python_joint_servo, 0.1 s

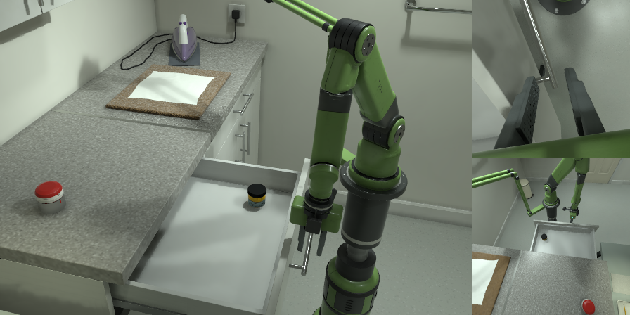R joints -14 33 145 54 -1 -82, 240 57 77, 4 -1 -100, -68 74 -3, 34. Camera 784 638 844, -42 -73 -54, -87 50 0
arm.servo_j([-0.250, 0.578, 2.537, 0.947, -0.024, -1.430])
arm.gripper.move(0.034)

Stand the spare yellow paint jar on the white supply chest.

arm.servo_j([-0.116, 0.404, 2.537, 0.621, 0.203, -1.356])
arm.gripper.move(0.035)
